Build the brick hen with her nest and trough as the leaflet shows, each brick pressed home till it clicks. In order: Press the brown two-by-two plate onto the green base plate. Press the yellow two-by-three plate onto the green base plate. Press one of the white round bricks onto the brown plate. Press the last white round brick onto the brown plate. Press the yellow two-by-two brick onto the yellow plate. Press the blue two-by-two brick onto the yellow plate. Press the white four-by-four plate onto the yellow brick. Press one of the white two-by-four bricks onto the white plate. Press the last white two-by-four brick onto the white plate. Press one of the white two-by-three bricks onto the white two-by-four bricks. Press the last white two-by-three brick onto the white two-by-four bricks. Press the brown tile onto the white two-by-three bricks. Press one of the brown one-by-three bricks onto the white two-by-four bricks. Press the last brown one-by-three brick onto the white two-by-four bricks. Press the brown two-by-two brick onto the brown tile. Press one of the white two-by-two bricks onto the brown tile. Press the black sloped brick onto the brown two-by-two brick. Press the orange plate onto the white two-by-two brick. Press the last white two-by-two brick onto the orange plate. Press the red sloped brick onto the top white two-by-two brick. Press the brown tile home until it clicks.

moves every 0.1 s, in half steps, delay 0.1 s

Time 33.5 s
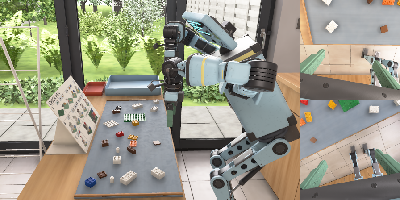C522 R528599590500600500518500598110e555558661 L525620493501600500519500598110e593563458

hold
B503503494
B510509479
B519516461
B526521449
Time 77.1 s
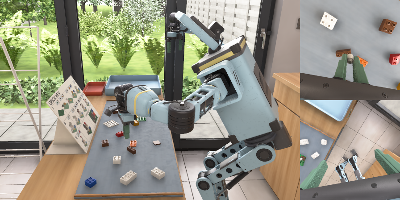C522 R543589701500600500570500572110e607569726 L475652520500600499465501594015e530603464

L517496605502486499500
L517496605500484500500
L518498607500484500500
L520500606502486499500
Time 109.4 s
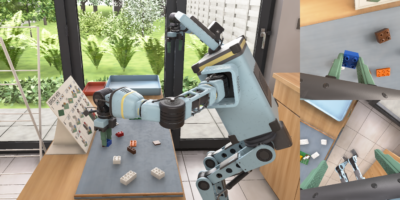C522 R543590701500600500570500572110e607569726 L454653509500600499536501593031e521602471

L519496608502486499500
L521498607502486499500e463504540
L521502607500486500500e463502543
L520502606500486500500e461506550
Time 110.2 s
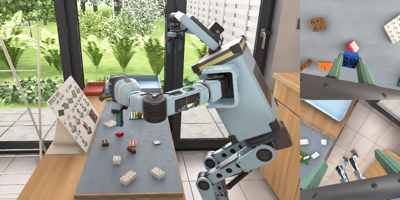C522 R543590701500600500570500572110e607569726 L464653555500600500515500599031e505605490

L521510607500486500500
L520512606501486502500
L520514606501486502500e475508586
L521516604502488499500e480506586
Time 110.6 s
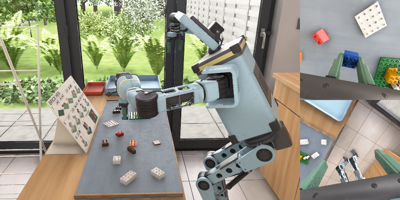C522 R543590701500600500570500572110e607569726 L468655579500600500505500600031e498608508

L519520598502488499500e486510584
L517524587500488500500e491512577
L513528567501492502500
L510526544501494502500
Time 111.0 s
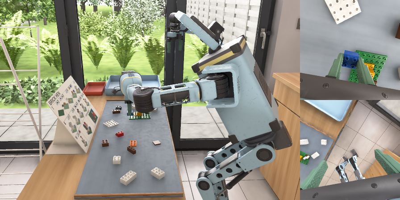C522 R543590701500600500570500572110e607569726 L473659600501600500495500600031e495610526

L504518520
hold
L500500500
hold
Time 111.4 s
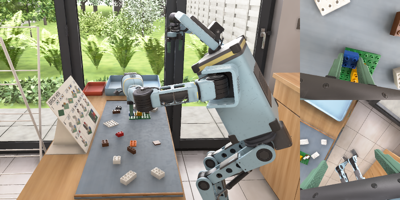C522 R543590701500600500570500572110e607569726 L474663606500600500492500600031e495612531

hold
L500502500499500498500
L500506500496500498500
L501510502
L501514502
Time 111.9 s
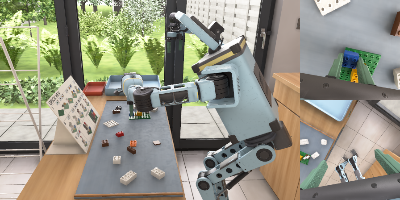C522 R543590701500600500570500572110e607569726 L474664606501600499492501600031e495612532

L500514500
L500510500
L500508500
L500508500
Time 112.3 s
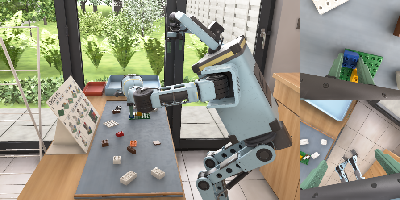C522 R543590701500600500570500572110e607569726 L474666606501600499492502600031e495614533

L500510500
L500514500
L500516500
L500516500
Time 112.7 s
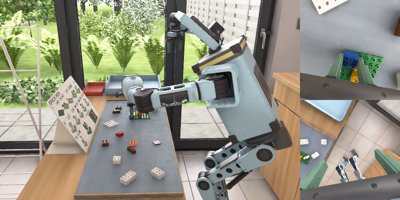C522 R543589701500600500570500572110e607569726 L474667606501600499492502600031e495614533

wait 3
L500506500
L500500500500500500510
L500500500500500500508
hold
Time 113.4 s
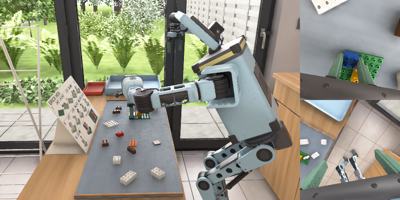C522 R543590701500600500570500572110e607569726 L474667606501600498492502600033e495614533

hold
hold
hold
L500476500
L499454498500498500500
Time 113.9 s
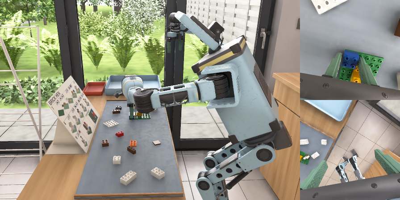C522 R543590701500600500570500572110e607569726 L474667606501600499492502600039e495614533

L484456490500490500500
L469474479500482500536
L457488470500474500500
L448494465501468502500
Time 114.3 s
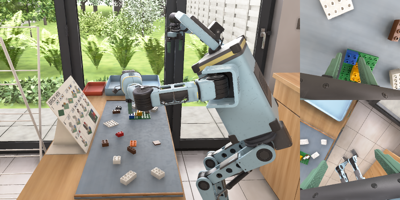C522 R543589701500600500570500572110e607569726 L471659604501600499485502599039e495611531

L447498464501466502500e499490483
L447502464500466500500
L447502464500466500500
L448506462501466502500
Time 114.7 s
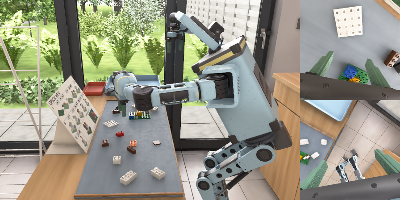C522 R543590701500600500570500572110e607569726 L460659596501600499461501592075e494609528

L451508465500468503500
L455510467498472501500
L464512475500478500500
L472516482501484502500
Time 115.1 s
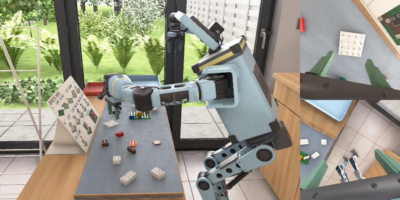C522 R543589701500600500570500572110e607569726 L449660589500600499441501580075e495609527

L484510490501490502500
hold
hold
hold
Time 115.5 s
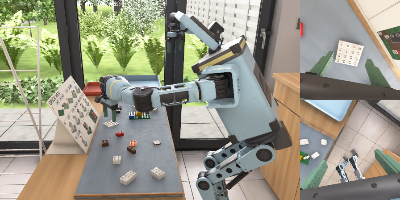C522 R543590701500600500570500572110e607569726 L445662586500600500434500575075e495610527

hold
L504514499
L507528499500502500500
L506534501
L501530502
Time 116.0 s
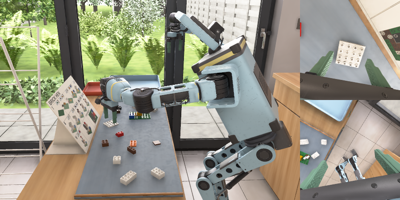C522 R543590701500600500570500572110e607569726 L446665586500600500434500575075e495612527

L500522500
L500512500
hold
hold
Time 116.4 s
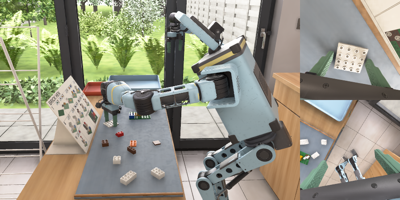C522 R543590701500600500570500572110e607569726 L446670587500600500435500576075e495614527

L500500500500500500479
hold
hold
hold
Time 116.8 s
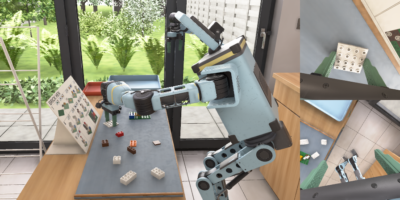C522 R543590701500600500570500572110e607569726 L446670587500600500435500576063e495614527

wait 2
L500478500e496482498
L504458502
L520454515500508500500
L540464529500518500500
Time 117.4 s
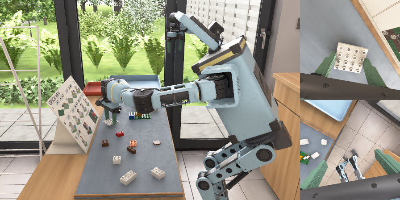C522 R543590701500600500570500572110e607569726 L446665587500600500435500576063e495611526

L557470544499528498500
L568474551499532498500
L571478555500534500500
L574482556502534499500e498494520
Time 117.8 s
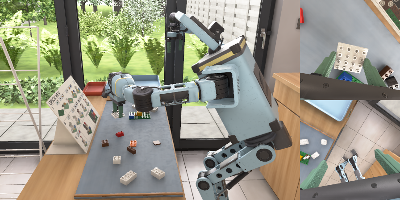C522 R543590701500600500570500572110e607569726 L458658595500600500450500587063e495610527

L574490556502534499500e498494525
L573496554500532500500
L570504551499532498500
L561508546500530497500
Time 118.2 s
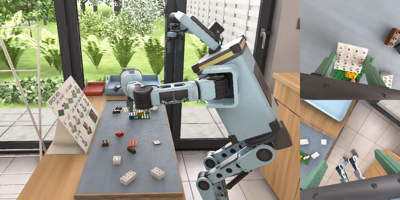C522 R543590701500600500570500572110e607569726 L474656606499600500473500596063e494609532

L549514535502522499500
L537518526500516500500
L520512515
hold
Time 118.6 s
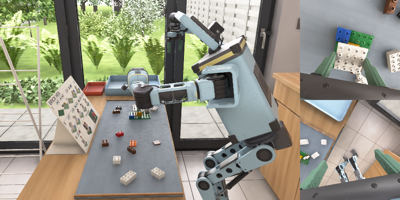C522 R543590701500600500570500572110e607569726 L485659614500600500491500600063e495611538

hold
hold
hold
L499502498500502500500
L499506498
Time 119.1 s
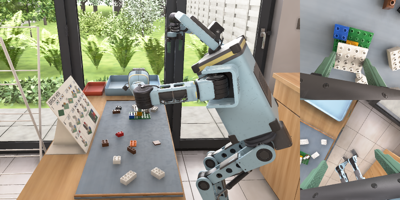C522 R543590701500600500570500572110e607569726 L486659615500600500492500600063e495612539

L500508500
L500508500
L500508500
L500508500
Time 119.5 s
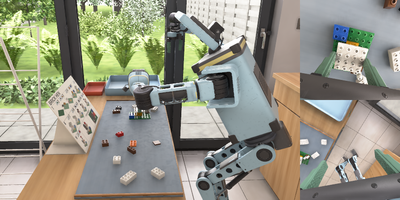C522 R543590701500600500570500572110e607569726 L486661615500600500493500600063e495612538

L500508500
L500510500
L500512500
L499516498
L499518498
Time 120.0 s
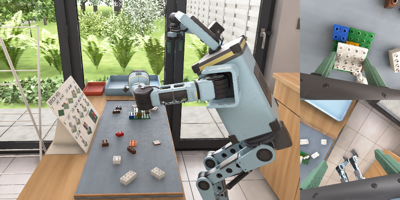C522 R543589701500600500570500572110e607569726 L486662615500600500493500600063e495613538

L500516500
hold
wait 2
L500508500
L500502500500500500510
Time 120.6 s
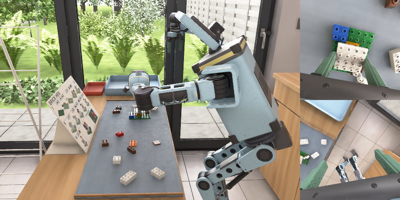C522 R543589701500600500570500572110e607569726 L486662615500600500493500600063e495613538

L500500500500500500508
hold
hold
hold
hold
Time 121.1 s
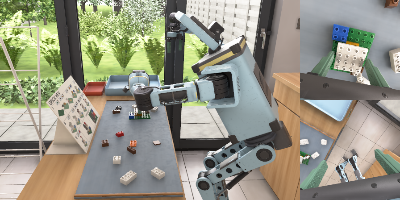C522 R543589701500600500570500572110e607569726 L486662615500600500493500600071e495614538

L500478500e497482500
L500460500
L500470500
L500492500
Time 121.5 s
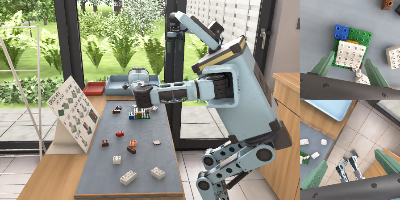C522 R543589701500600500570500572110e607569726 L486657615500600500493500600071e495610538

hold
L500500500
hold
B501496500
B504490500
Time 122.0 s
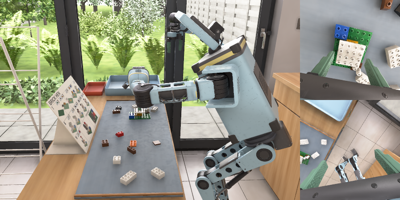C522 R543590701500600500570500572110e607569726 L486657615500600500493500600071e495610538

B508483500
B511477500
B513472501
B514468501
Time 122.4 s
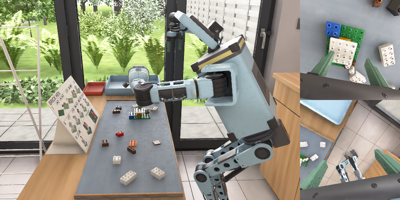C522 R542589708500600500570500572110e607569733 L485657622500600500493500600071e494610546

B515467500
B515467500
B515468500
B513471500
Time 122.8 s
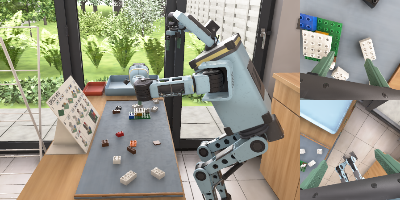C522 R542590724500600500569500572110e606569749 L485657638500600500493500600071e494610561

B511475500
B508481501
B506487501
hold
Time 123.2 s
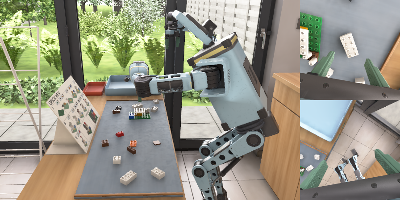C522 R541590736500600500569500572110e605569761 L484657650500600500493500600071e494610573

hold
hold
hold
hold
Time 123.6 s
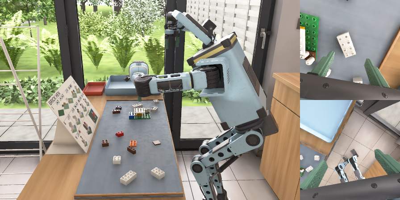C522 R541589737500600500569500572110e605569762 L484657651500600500493500600071e494610575

hold
hold
hold
L499500498500512500504
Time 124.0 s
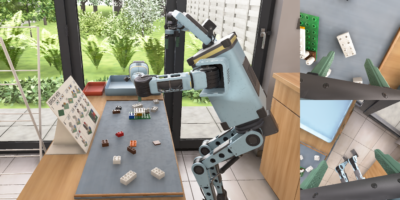C522 R541590737500600500569500572110e605569762 L484657651500600500493500600071e494610575

L496500498500524500500
L492502496500536500500
L491504495500548500500
L491508492500554500500
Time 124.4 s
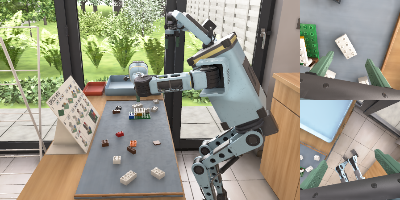C522 R541590737500600500569500572110e605569762 L483657650500600500514500599075e494610574

L492510494500552500500
L491510495500552500500
L491510495501552502500e499494493
L492510494501550502500
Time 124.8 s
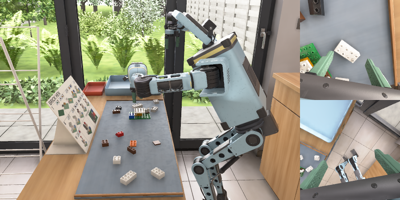C522 R541590737500600500569500572110e605569762 L481659649500600500552500586075e494610573

L492510494500546500500
L493512495500538500500
L495510497500528500500
L496506498500514500500
